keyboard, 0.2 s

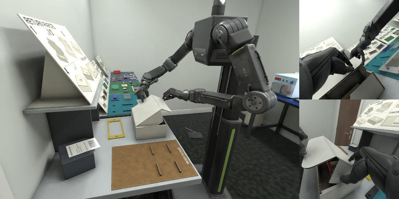R -18 353 912, 25 80 -55, -56 -34 -75, 32, tips 13 9 104, 13 70 106, 5 37 62, -8 34 56, -18 33 50. L 99 326 885, -68 69 26, 68 72 -11, 0, tips 13 -37 105, 14 -48 106, 5 -37 63, -9 -34 56, -18 -33 50. Base. Camera 1326, 1 35 94, 100 -2 0

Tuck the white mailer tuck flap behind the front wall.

R> x2 index 0 -1 -1 L> a15 f15 s4 index 0 3 0
